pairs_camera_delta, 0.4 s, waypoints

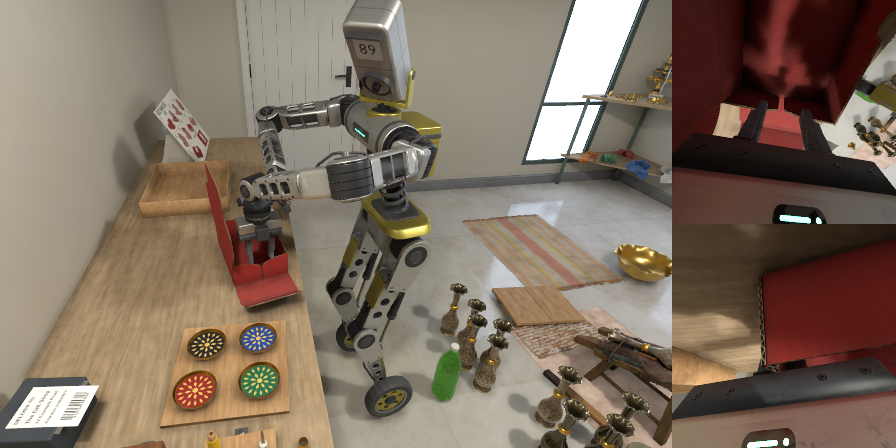R -300 18 1235, -57 80 21, 42 50 -76, 10. L -205 87 1035, -4 85 52, 91 -19 38, 46. Base. Camera 706, 3 -85 -53

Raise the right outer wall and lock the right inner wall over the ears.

R: position x=-1 y=+18 z=+12 rotation rx=+2.2 ry=+0.4 rz=+1.0 grip=+5 | L: position x=+0 y=+6 z=+3 rotation rx=+0.1 ry=+0.2 rz=-0.3 grip=+1 | base forward=+0 left=+0 turn_left=+0.0
